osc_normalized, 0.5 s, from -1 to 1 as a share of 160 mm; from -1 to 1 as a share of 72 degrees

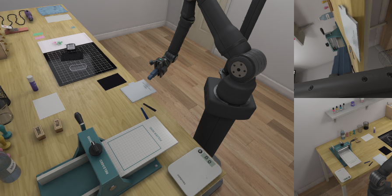R -69 -423 44, 88 -43 -19, -15 11 -98, 0. Camera 754 -318 671, -72 -10 -69, -19 98 6

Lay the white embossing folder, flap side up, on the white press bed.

[-0.086, 0.056, -0.225, -0.069, -0.106, 0.038, 0.49]
